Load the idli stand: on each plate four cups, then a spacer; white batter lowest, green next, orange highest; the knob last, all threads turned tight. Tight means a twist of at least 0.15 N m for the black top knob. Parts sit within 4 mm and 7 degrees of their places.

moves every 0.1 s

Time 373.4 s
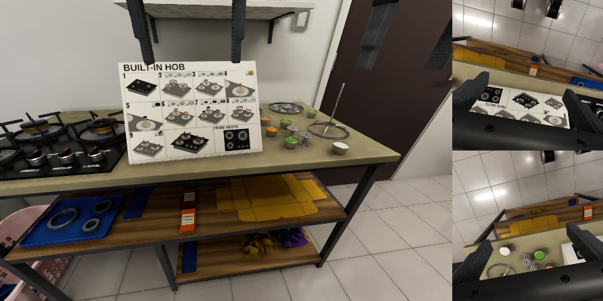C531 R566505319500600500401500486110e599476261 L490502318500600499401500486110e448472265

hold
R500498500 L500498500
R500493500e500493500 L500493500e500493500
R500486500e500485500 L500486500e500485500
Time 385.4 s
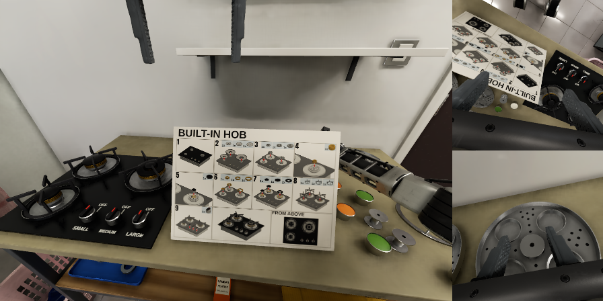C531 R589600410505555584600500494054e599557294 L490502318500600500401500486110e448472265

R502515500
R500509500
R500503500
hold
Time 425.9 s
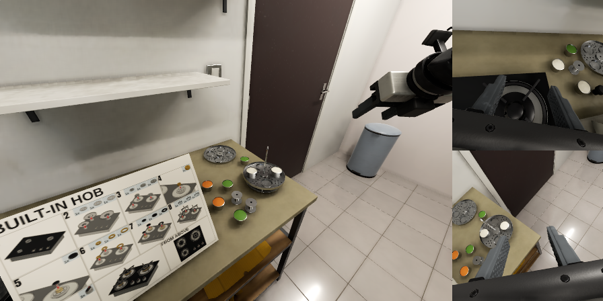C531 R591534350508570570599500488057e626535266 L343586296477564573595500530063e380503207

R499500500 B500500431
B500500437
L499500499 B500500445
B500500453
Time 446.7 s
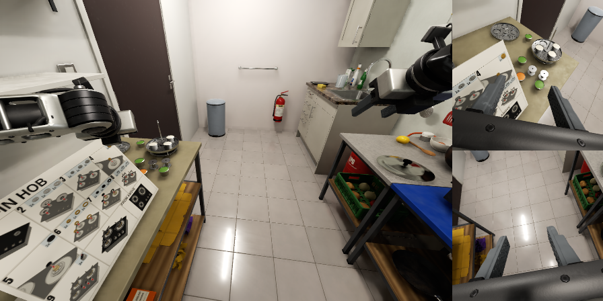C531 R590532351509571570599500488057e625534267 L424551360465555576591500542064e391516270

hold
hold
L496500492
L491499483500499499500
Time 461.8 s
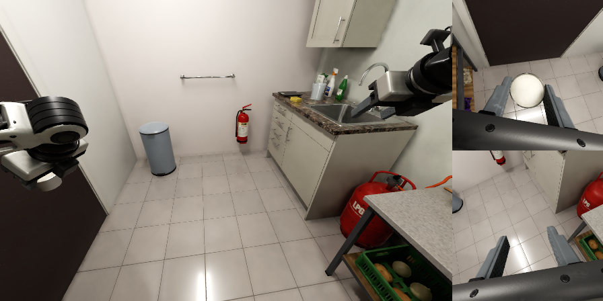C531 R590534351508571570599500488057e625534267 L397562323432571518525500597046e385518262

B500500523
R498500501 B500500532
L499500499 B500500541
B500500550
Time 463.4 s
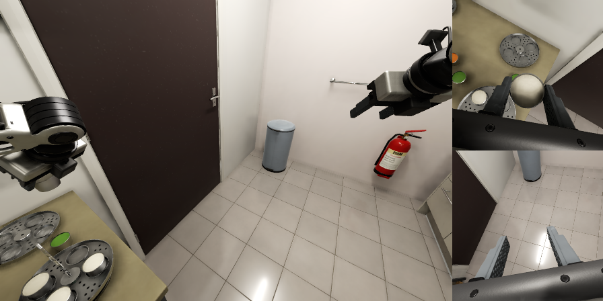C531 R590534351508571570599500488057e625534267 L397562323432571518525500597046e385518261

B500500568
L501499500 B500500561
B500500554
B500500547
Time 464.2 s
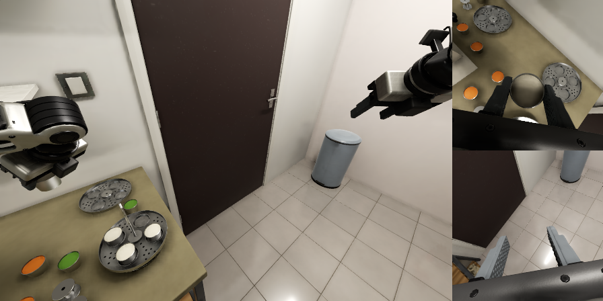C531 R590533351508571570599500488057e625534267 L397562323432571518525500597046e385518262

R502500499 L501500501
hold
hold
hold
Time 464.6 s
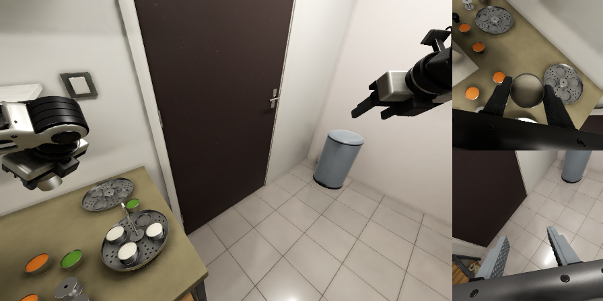C531 R590533351508570570599500488057e625534266 L397562324432571518525500597046e385518262

hold
L500493500e501493499
L501487500e503486499
L506488503e506486503
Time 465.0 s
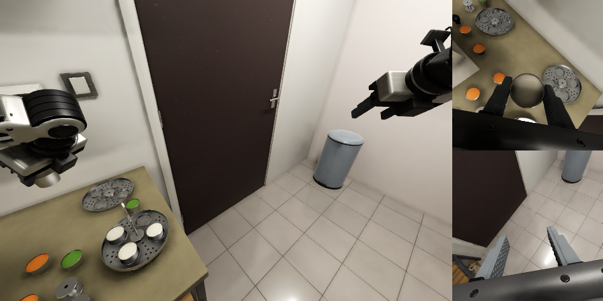C531 R590534351508570570599500488057e625534266 L398559324432571518525500597046e385516262

L511495506e509488508
L518503510500501500500e515486514
L525509513e520486519
L532514516500502500500e525493526
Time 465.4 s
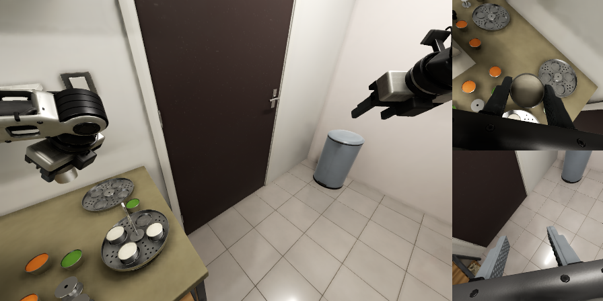C531 R590533351508570570599500488057e625534267 L406560328432571518526500597046e392510267

L537519520e528501530
L539526521500502500500e530509532
L539532520500502500500e531514531
L534539517500502500500e529519527
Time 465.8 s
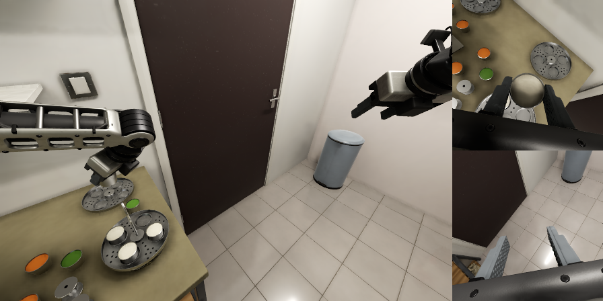C531 R590534351508570570599500488057e625534266 L423572337432571520528500596046e404513281

L527545514500502500500e524524522
L518550510501503499500e517526516
L510553506
L504552502500502500500
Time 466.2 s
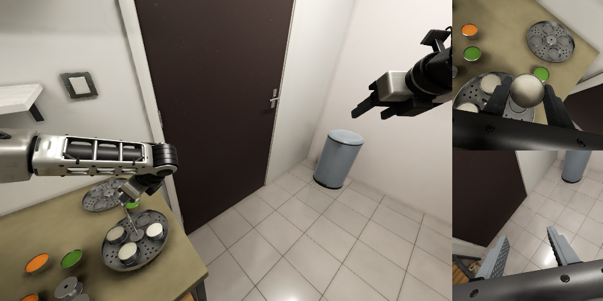C531 R590534351508571570599500488057e625534266 L429594341433571522531500595046e413524289

L502549501500502500500
L501542500
L500534500500501500500
L500524500
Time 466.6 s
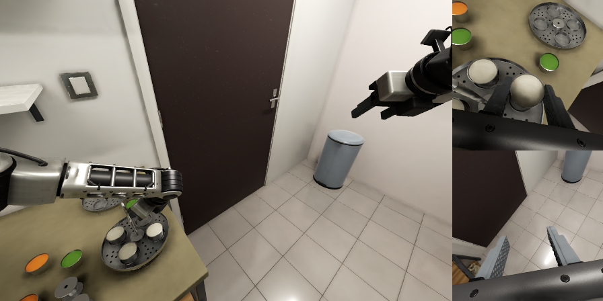C531 R590533351508571570599500488057e626534266 L430611341433571523532500595046e416535291

L500516500500501500500
L500508500
hold
hold
hold
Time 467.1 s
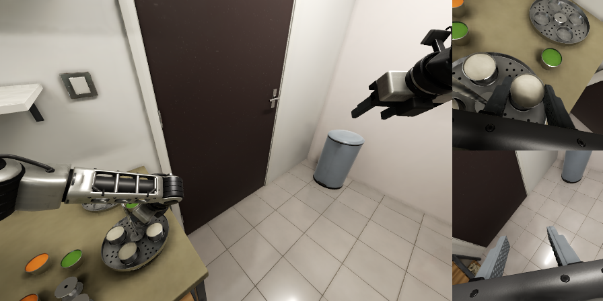C531 R590533351508570570599500488057e625534266 L430614341433571523533500594046e417538291

L500504500
L500508499
L501510499
L501509499
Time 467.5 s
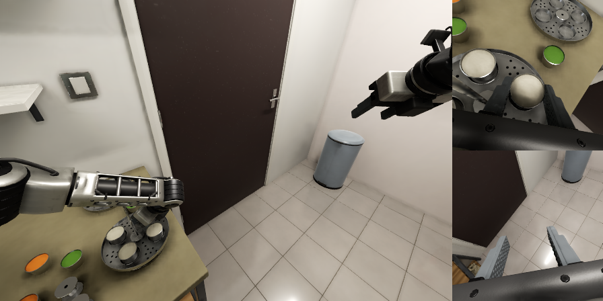C531 R590533351508571570599500488057e625534266 L430617340433571523533500594046e418539291

L501506499
L500502500500500500511
hold
hold
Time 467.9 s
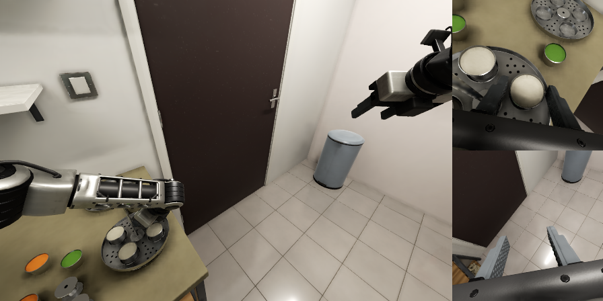C531 R590534351508570570599500488057e625534266 L430618340433571523533500594057e418541291

hold
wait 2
L500491500
L500481500
L500470499500498499500
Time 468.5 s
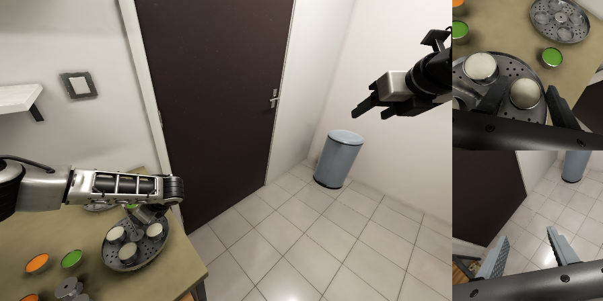C531 R590534351508570570599500488057e625534266 L430613340433571523533500594057e417538291

L500462499499496498500
L500454499499495497500
L500449499499495497500
L500447499499494497500
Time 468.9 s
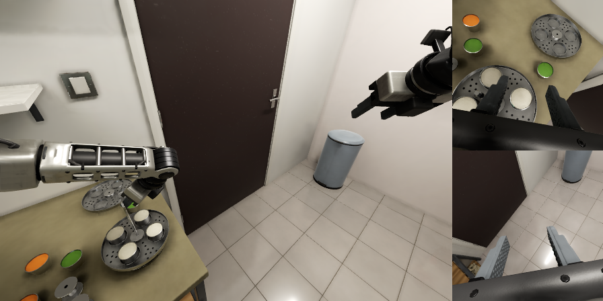C531 R590534351508570570599500488057e625534266 L430593340435574518526500597057e413528289

L501448498499494497500
L499451496499494497500e497469493
L498457492499494497500e499465492
L496470485499493497500e496471490
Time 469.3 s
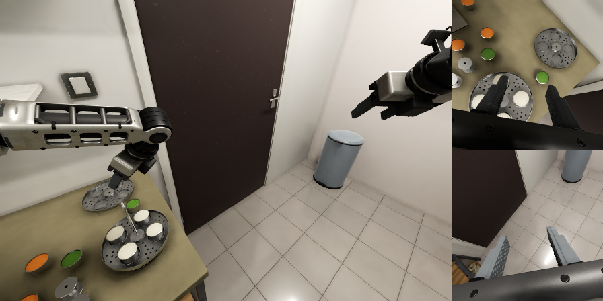C531 R590534351508570570599500488057e625534266 L430573337437577511517500598057e411516286

L494486479499492497503e491480488
L492504472499493496500e485492488
L491519467500493496500e479503487
L489530464500493497500
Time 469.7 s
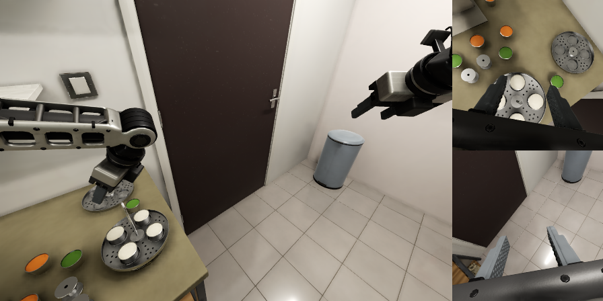C531 R590534351508571570599500488057e625534266 L426576325441580505507499600060e405511281

L489536463500494497500
L490539463499495497500
L490539463499494496500
L489539463500494497500
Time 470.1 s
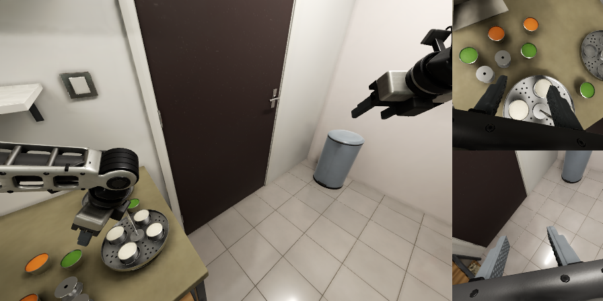C531 R590533351508571570599500488057e625534266 L421592309444583499498500600060e396519275

L489539463500494497500e484515487
L490538463500494497500e484517486
L490537464500495497500e484518485
L491534467500495497500
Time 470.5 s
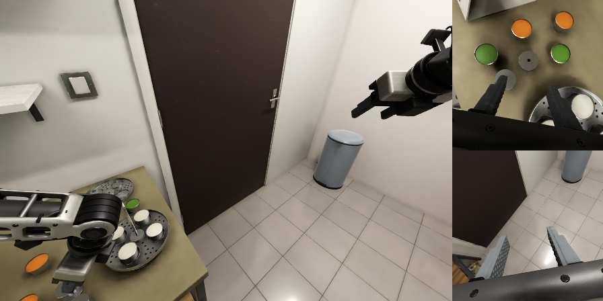C531 R590533351508570570599500488057e625534267 L417609293448585495490500600060e389527269

L492529472500496497500
L495522479500497498500e490516488
L496515486500498499500e493517488
L498507494
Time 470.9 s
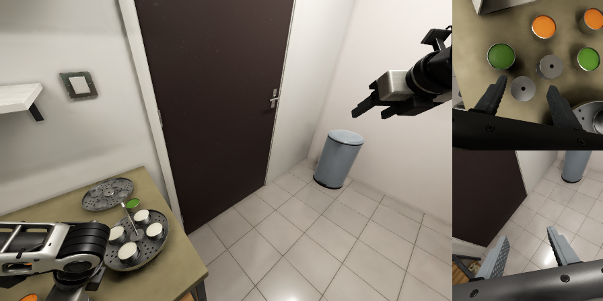C531 R590533351508571570599500488057e625534267 L415617285450587493486500599060e385533264

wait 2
L500500500
hold
L500503500
L500508499
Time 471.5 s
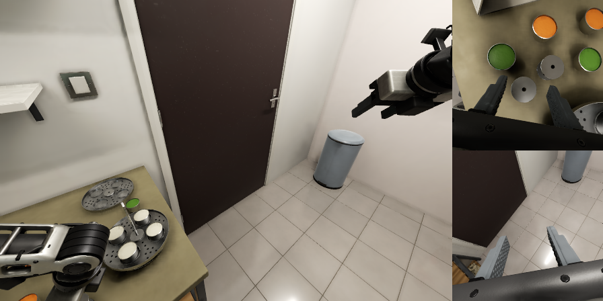C531 R590533351508570570599500488057e625534267 L415617285450587493486500599060e384534264

L500513499
L500515499
L501515499
L501513499
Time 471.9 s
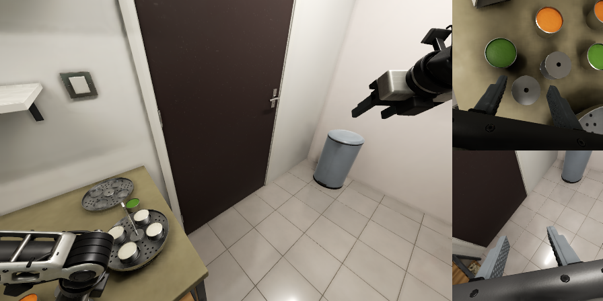C531 R590533351508571570599500488057e625534267 L415623285450587493486500599060e386538265

L500509499
L500504500
hold
hold
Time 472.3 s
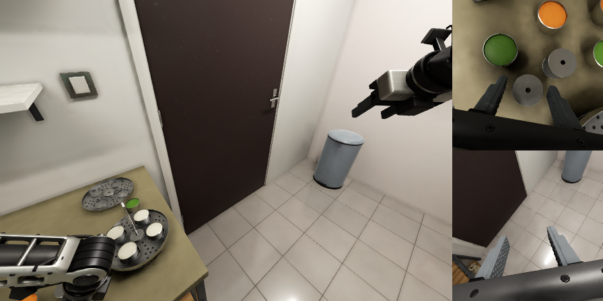C531 R590533351508571570599500488057e625534267 L415626284450587493486500599060e386539266

hold
L500500500500500499460
L500500500500500500460
L500500500500500500460
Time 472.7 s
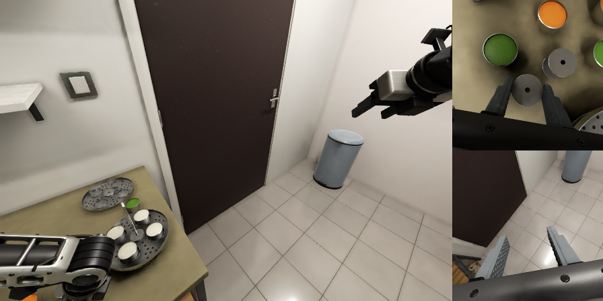C531 R590533351508570570599500488057e625534267 L415626285451587493486500599043e386539266

L500500500500500500490
L500495500500500500490
L500486501500500500490
L503478505500503500500
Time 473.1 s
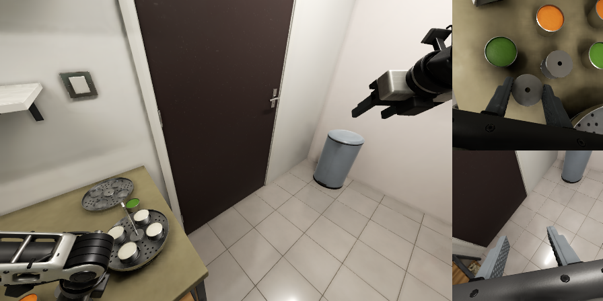C531 R590533351508571570599500488057e625534267 L415622285451587493486500599043e385538265

L507474512500508500500
L512471519500513500500
L516467526500516501500
L518465529500518501500e510478513
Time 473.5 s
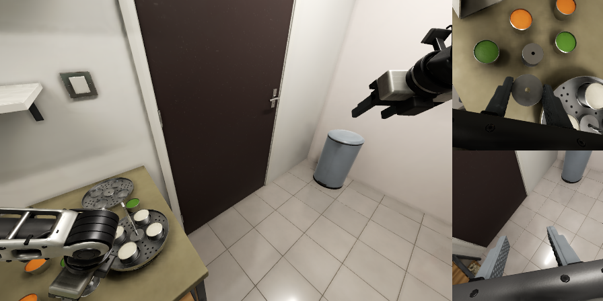C531 R590533351508570570599500488057e625534267 L421609294450587503506500600043e387531267

L518464530500519500500e509476510
L519464530500520500500e510477509
L519464530500520500500
L519464530500519500500
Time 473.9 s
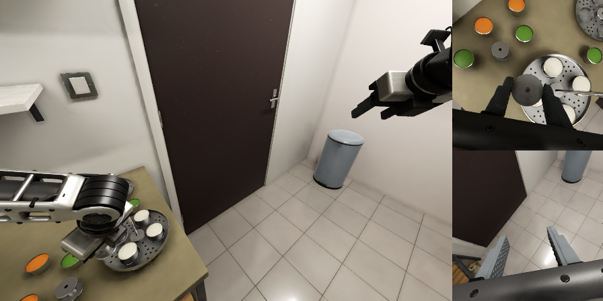C531 R590534351508571570599500488057e625534266 L429594307453587517535500594043e391522271

L519464530500519500500
L518466528500518500500
L517469526500516500500
L514475521501513500500
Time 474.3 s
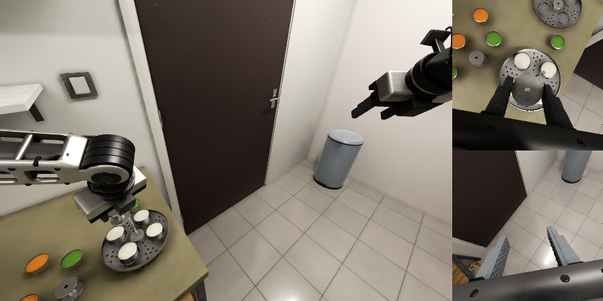C531 R590534351508571570599500488057e625534266 L436580318459587528557500582043e395515273

L510482515501510500500
L505489508500506500500
hold
hold
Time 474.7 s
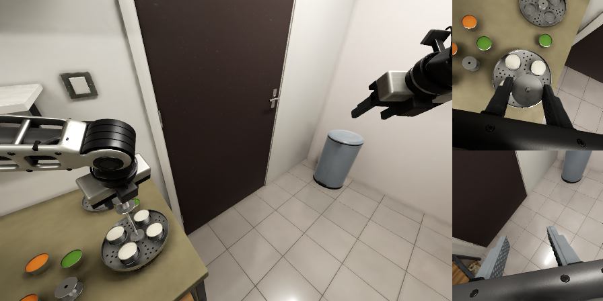C531 R590533351508570570599500488057e625534266 L438576321462587531563500578043e396513273

L500500500
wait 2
L494501505
L489501509
L485501512
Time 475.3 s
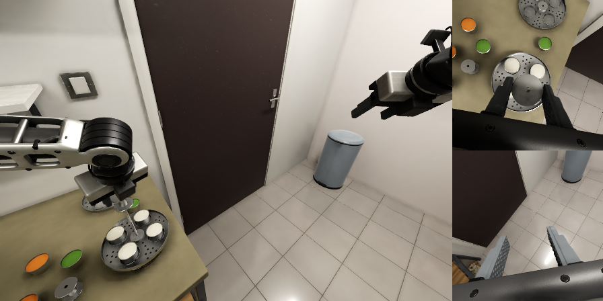C531 R590533351508570570599500488057e625534266 L435576324462587531563500578043e395513273

L486501512
L491502508
L496504503e499499499
L499506501
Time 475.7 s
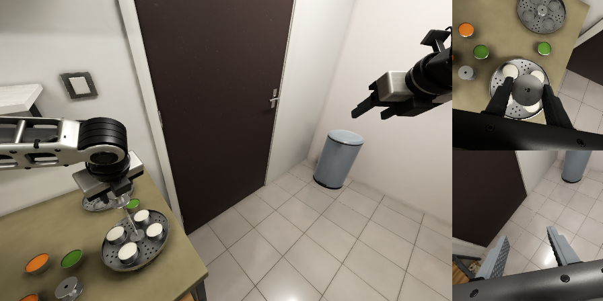C531 R590534351508571570599500488057e625534266 L432578327462587531563500578043e394514272

L500506500
L500505500
hold
hold
hold
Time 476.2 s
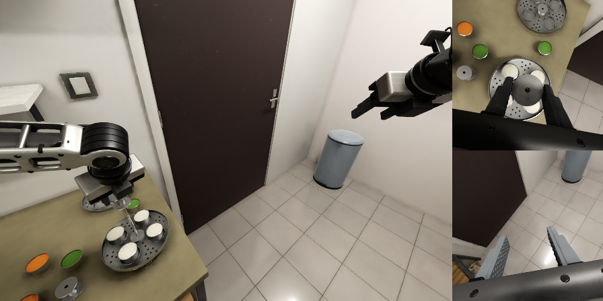C531 R590534351508571570599500488057e626534266 L432580327462587531563500578043e394515272

L500503500
L500506500
L500509500
L500509500
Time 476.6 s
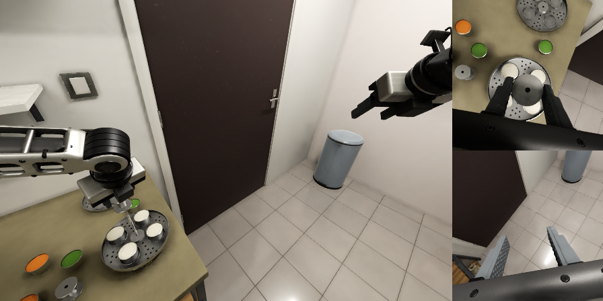C531 R590534351508571570599500488057e626534266 L432582327462587531563500578043e394516272

L500506500
hold
hold
L500510500
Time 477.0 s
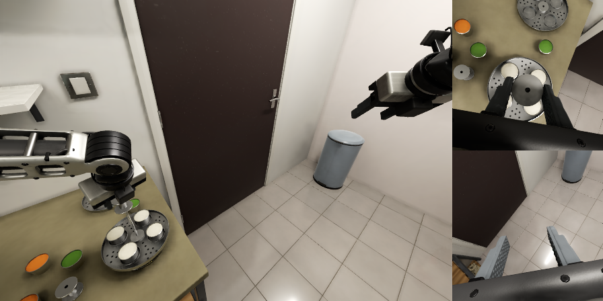C531 R590534351508570570599500488057e625534266 L432583327461587532563500578043e394517273

L500520500
L500533500
L500538500
L500542500e506518509
